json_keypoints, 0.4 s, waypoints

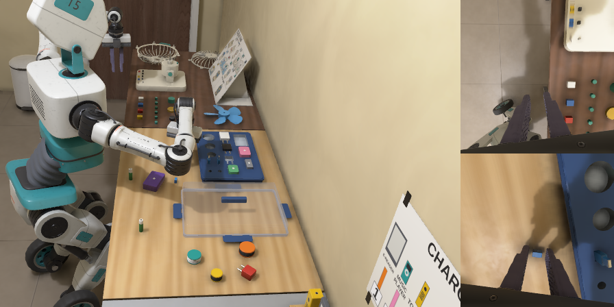R 404 -240 17, 0 0 -100, 67 -74 0, 32. L 400 400 162, 1 0 -100, 95 -31 0, 26. Base. Camera -403 -1572 1091, 52 66 -55, 82 -56 10
{"right": {"points": [404.2, -239.7, 137.1, 386.9, -220.2, 17.1, 421.8, -258.9, 17.1]}, "left": {"points": [399.6, 399.4, 281.7, 422.0, 392.7, 161.8, 378.5, 406.7, 161.7]}, "base": [0.0, 0.0, 0.000]}

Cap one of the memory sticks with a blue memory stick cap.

{"right": {"points": [404.4, -239.6, 143.1, 395.1, -229.2, 23.1, 413.7, -249.9, 23.1]}, "base": [-0.1, -0.1, 0.000]}
